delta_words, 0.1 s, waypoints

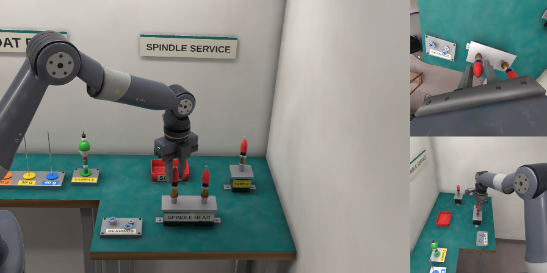R -38 769 1189, -1 100 -1, 79 1 62, 28. Base. Camera 921, 3 48 88, 100 -6 0

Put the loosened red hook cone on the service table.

R down 1 cw 38 B501500501
